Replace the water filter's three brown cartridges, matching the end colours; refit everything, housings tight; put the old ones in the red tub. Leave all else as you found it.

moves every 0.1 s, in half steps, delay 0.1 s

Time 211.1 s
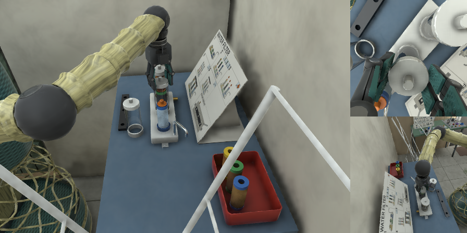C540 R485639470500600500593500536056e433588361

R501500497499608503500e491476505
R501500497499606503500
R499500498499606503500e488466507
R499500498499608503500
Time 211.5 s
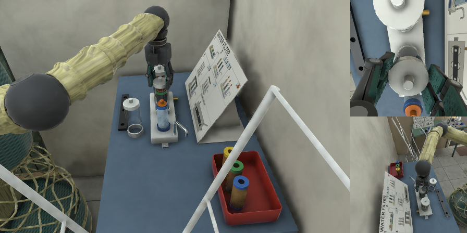C540 R485639470501600500591499458056e430581362

R499500498501608504500e486466509
R499500498501608504500e488470507
R499500498501606504500e486470507
R499500498501606504500e485466510
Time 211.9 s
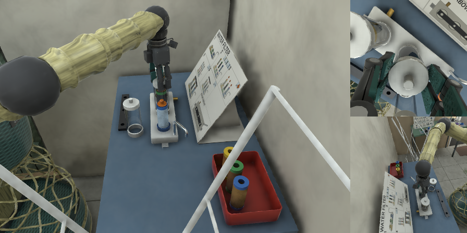C540 R485639470501600500533499406056e427573364

R499500498503608501500e483464511
R499500498503608501500e481462511
R499500498503610501500e480460514
R499500498500612500500e477458517
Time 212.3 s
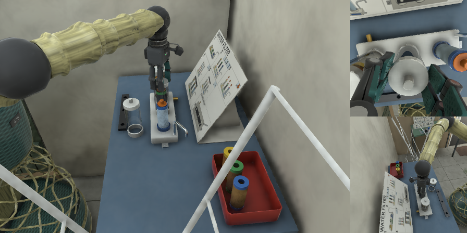C540 R485639470500600500456500410056e424565367

R500500500500612500500
R500500500500612500500e474454527
R500500500500612500500
R500500500498600501500e473458531
